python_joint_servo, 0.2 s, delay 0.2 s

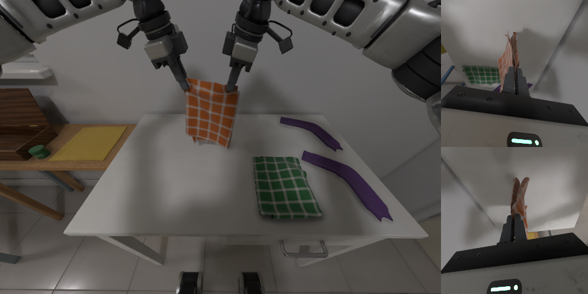R joints 103 18 -80 72 -83 89 -29, 536 -29 424, 18 24 -95, -98 11 -15, 4. L joints 107 27 -87 71 106 -88 129, 549 103 424, 13 -26 -96, 98 -11 16, 4. Torso joints 375. Base. Head 0 45. Camera 121 0 592, 71 0 -71, 0 -100 0
right.servo_j([1.795, 0.320, -1.401, 1.264, -1.444, 1.556, -0.502])
right.gripper.move(0.004)
left.servo_j([1.859, 0.475, -1.527, 1.238, 1.848, -1.541, 2.244])
left.gripper.move(0.004)
torso.move(0.375)
base.move(0.000, 0.000, 0.000)
head.move(0.001, 0.783)

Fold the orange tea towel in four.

right.servo_j([1.719, 0.456, -1.428, 1.561, -1.532, 1.445, -0.463])
right.gripper.move(0.000)
left.servo_j([1.824, 0.639, -1.576, 1.628, 1.738, -1.354, 2.530])
left.gripper.move(0.001)
torso.move(0.376)
head.move(0.002, 0.781)
